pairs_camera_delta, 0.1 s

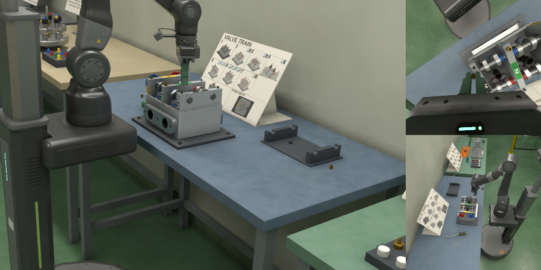R -60 -177 1770, -4 93 36, -15 -37 92, 9. Base. Camera 695, 5 -93 -36

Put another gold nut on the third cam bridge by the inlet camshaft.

position x=-7 y=+7 z=+4 rotation rx=+0.2 ry=-4.4 rz=-1.1 grip=-3 | base forward=+0 left=+0 turn_left=+0.0
